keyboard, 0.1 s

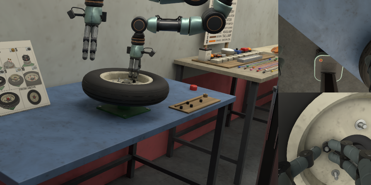R 16 382 1625, 0 100 0, -27 0 -96, 11, tips 0 -14 145, 12 14 146, -12 13 146. L -139 213 1212, 0 100 0, -1 0 100, 126, tips 0 75 145, 12 -74 147, -12 -74 147. Base. Camera 528, 2 27 96, 100 -9 0

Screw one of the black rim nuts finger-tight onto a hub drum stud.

R> r1 q12
